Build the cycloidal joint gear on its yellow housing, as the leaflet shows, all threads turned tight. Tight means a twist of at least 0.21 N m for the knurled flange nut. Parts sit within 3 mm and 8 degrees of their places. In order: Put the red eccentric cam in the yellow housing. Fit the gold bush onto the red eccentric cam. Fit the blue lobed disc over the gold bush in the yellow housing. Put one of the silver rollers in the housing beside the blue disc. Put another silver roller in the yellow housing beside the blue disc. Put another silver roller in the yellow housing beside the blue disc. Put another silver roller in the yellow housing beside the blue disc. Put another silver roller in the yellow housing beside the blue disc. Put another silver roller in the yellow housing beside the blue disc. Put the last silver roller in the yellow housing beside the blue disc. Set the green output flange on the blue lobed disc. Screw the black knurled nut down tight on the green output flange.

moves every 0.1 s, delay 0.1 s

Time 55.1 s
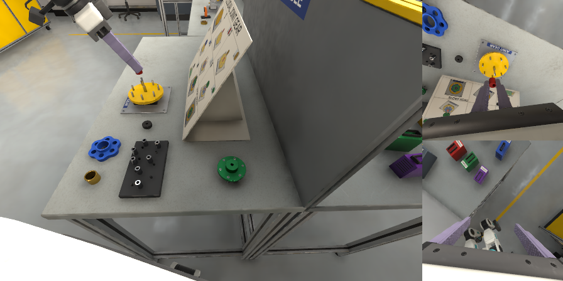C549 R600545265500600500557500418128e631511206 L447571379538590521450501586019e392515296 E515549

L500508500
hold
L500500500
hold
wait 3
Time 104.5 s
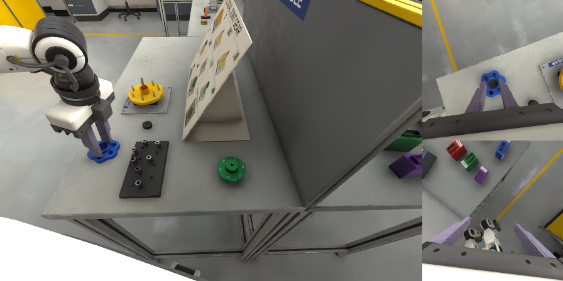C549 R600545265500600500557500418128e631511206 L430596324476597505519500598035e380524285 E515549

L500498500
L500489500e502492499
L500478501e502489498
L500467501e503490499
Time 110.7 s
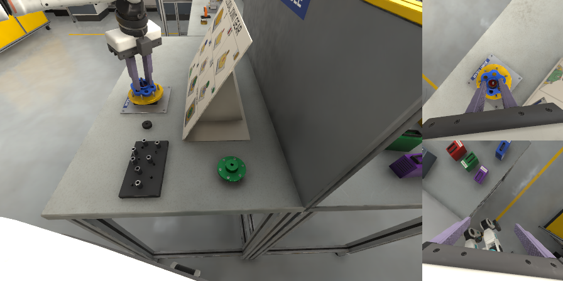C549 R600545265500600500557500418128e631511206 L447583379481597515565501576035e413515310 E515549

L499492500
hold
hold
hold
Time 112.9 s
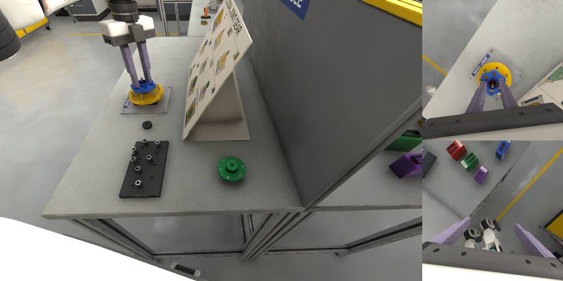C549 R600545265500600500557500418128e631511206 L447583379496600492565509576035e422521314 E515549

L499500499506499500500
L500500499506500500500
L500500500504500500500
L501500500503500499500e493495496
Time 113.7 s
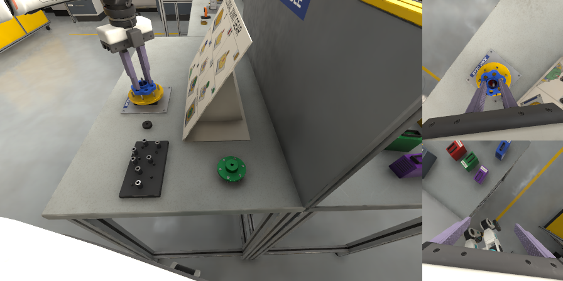C549 R600545265500600500557500418128e631511206 L447584379497600502564500577035e413518311 E515549

hold
L500505501
L500510501
L500510501
L500507501
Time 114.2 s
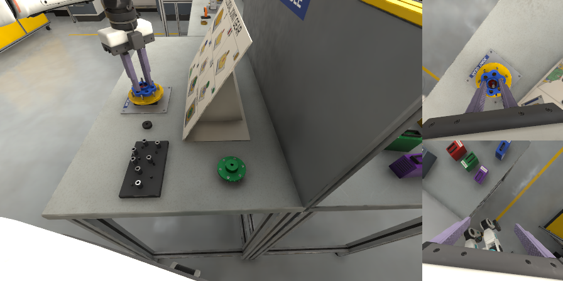C549 R600545265500600500557500418128e631511206 L447587379497600502564500577035e414520311 E515549

L500504500
hold
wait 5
L500499500
L500494500
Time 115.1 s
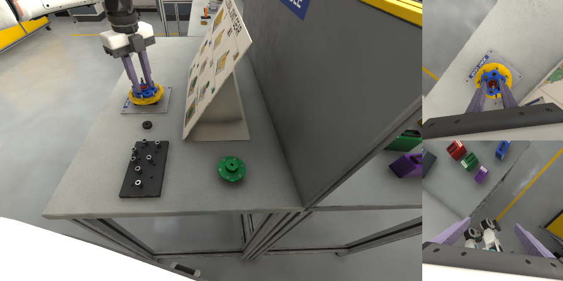C549 R600545266500600500557500418128e631511206 L447587379497600502564500577035e413520312 E515549

L500488500
L500485499
L500489499
L500494500500500501500
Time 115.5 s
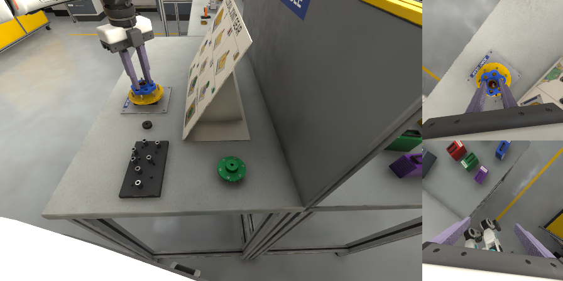C549 R600545265500600500557500418128e631511206 L447582379497600502564500577035e414518311 E515549

L500497500
hold
hold
hold
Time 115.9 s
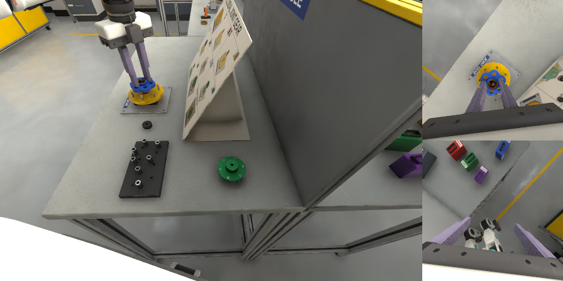C549 R600545265500600500557500418128e631511206 L447581379496600502564500577035e414517311 E515549

hold
hold
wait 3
L500500500497501500500
L500501501494501500500
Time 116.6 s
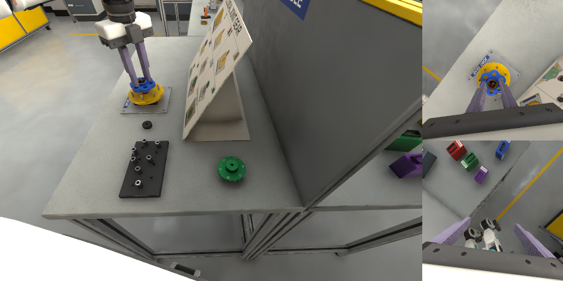C549 R600545266500600500557500418128e631511206 L447581379497600501565502576035e415518312 E515549

L500502502492501500500
L500502502492500500500
L500504501495500500500
L500503499
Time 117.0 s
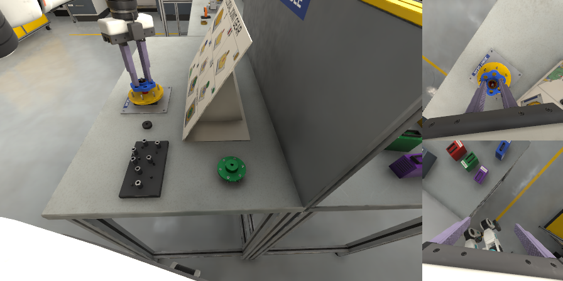C549 R600545265500600500557500418128e631511205 L447582380497599490565509575035e425520315 E515549

L500502498
L500501498501500500500
L500501497503500500500
L500501497504500500500
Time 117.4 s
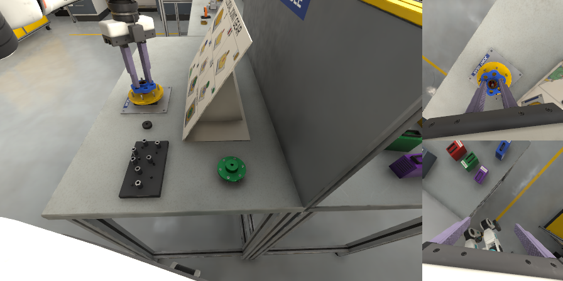C549 R600545265500600500557500418128e631511205 L447583379497600493565507575035e421520314 E515549

L499500497505500500500
L500500498504500500500
L500500498504500500500
L500500500504500500500
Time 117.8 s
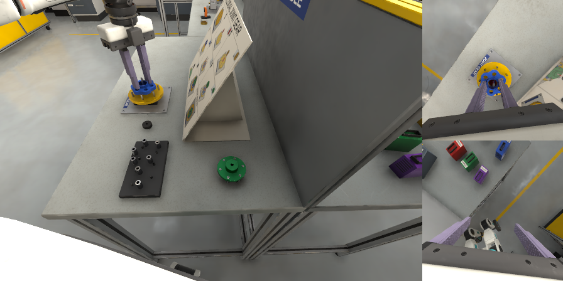C549 R600545265500600500557500418128e631511206 L447584379496600501565502576035e414519311 E515549

L500500500
hold
hold
L500505500
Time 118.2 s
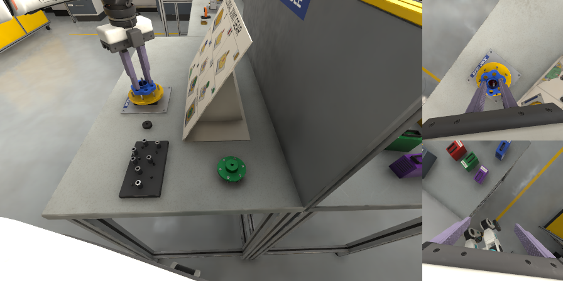C549 R600545265500600500557500418128e631511206 L447584379497600503565500576035e413518311 E515549

L500510501
L500513500
L500516500
L500516500498500500500
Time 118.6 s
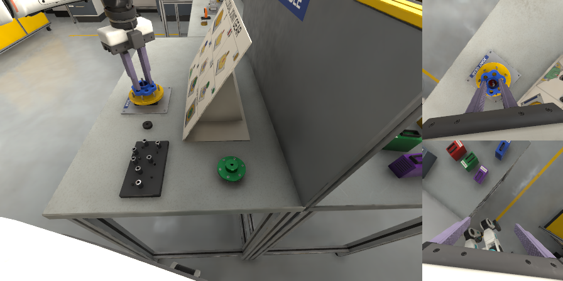C549 R600545266500600501557500418128e631511206 L447586379497600504565499576035e413520311 E515549

hold
hold
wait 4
L499501500
L499496500
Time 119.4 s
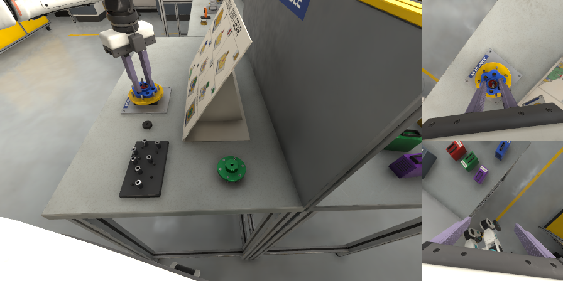C549 R600545266500600500557500418128e631511206 L447586379497600503565500576035e413520311 E515549

L499490500
L500485499
L500488499
L500494500
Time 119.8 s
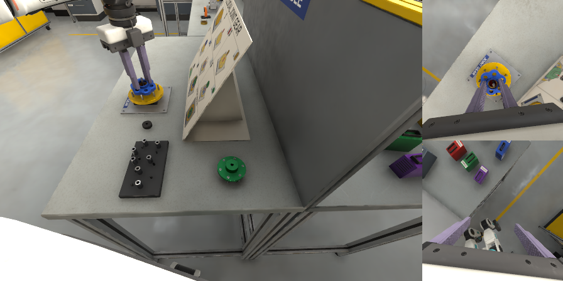C549 R600545266500600500557500418128e631511206 L447582379497600503565500576035e413518311 E515549

L500497500
hold
hold
hold
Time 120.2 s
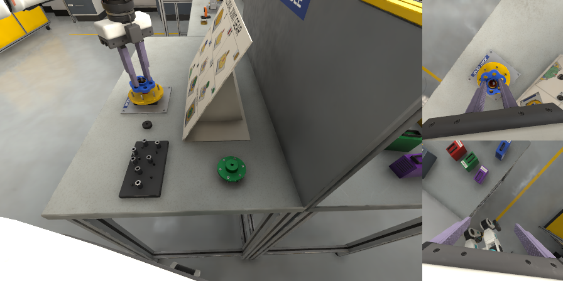C549 R600545265500600500557500418128e631511206 L447581379497600503565500576035e414518311 E515549

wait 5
L500500500496500497500
L500501500493499494500
L500505500494499495500
L500507499496500497500
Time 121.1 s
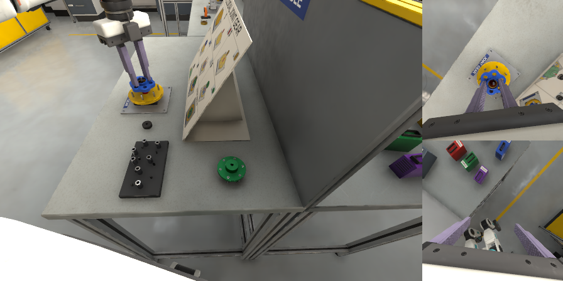C549 R600545265500600500557500418128e631511206 L447581379503600496565501576035e416520312 E515549

L500508499
hold
hold
hold
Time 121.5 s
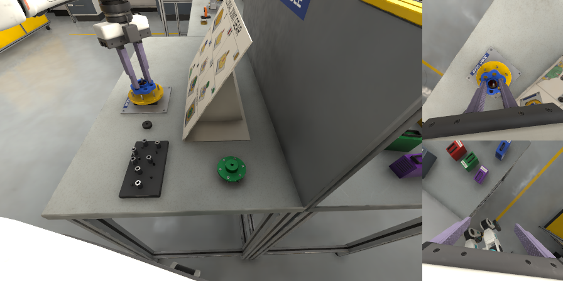C549 R600545265500600500557500418128e631511206 L447583379504600493565502576035e417521313 E515549

hold
hold
L501499500
hold
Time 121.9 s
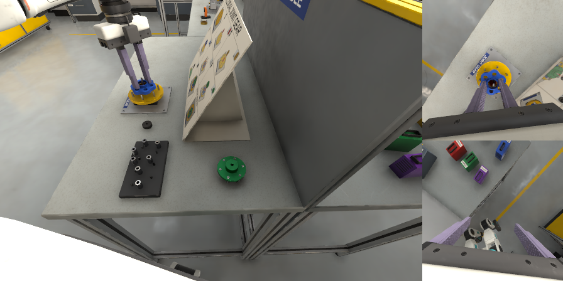C549 R600545265500600500557500418128e631511206 L447583379504600494565502576035e417521313 E515549

hold
L500500501
L499500501
hold
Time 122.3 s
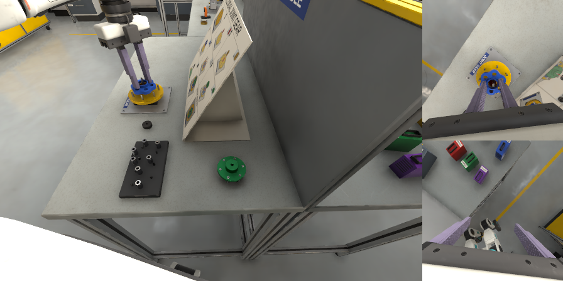C549 R600545265500600500557500418128e631511206 L447583379504600494565502576035e417521313 E515549

L499500499
hold
L500499499
L501499499
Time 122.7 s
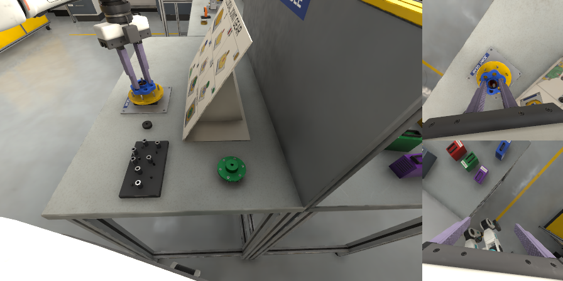C549 R600545265500600500557500418128e631511206 L447584379504600494565502576035e417521313 E515549

hold
L501500501
hold
L500500501
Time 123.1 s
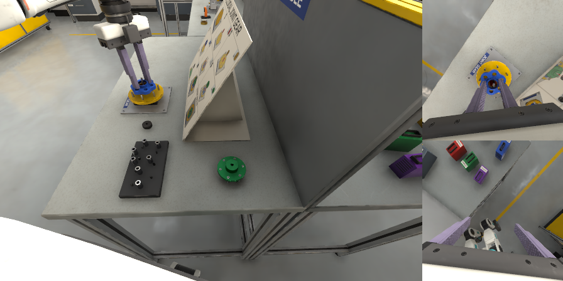C549 R600545265500600500557500418128e631511206 L447583379504600494565502576035e417521313 E515549

L499500501
L498500500
L498500499
L499500498
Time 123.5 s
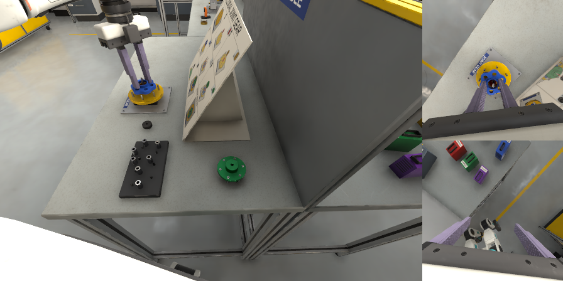C549 R600545265500600500557500418128e631511206 L446584379504600494565502576035e417521313 E515549

L500501499
L501502500
hold
hold
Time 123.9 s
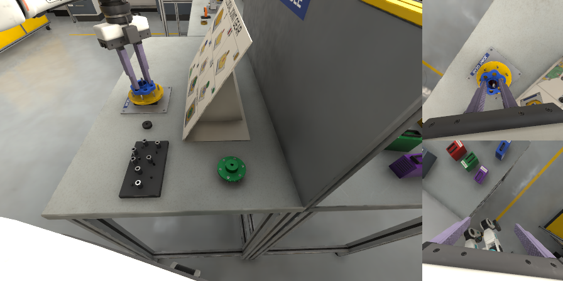C549 R600545266500600500557500418128e631511206 L447584379504600494565502576035e417521313 E515549

hold
L500506501
L501511501
L500514501
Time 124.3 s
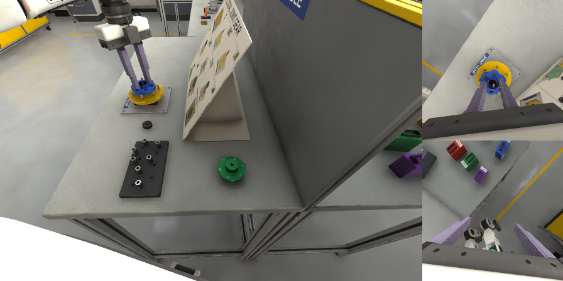C549 R600545266500600501557500418128e631511206 L447584380504600495565501576035e417521314 E515549

L500516500
L500517500
hold
L500501500
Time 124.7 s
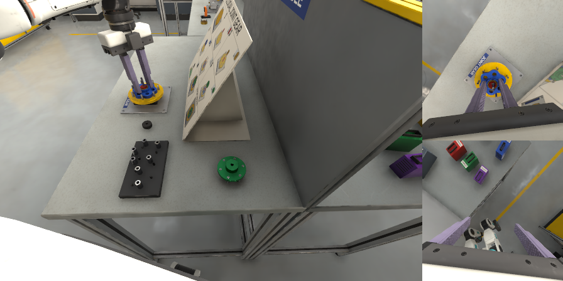C549 R600545266500600500557500418128e631511206 L447588379504600493565502576035e417523314 E515549

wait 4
L500501500500500500510
L500501500500500500508
hold
hold
hold
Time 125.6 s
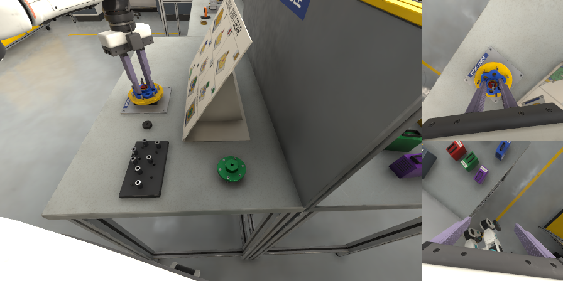C549 R600545266500600500557500418128e631511206 L447588379504600493565502576035e417523314 E515549

hold
L500496501
L500487501
L500474499
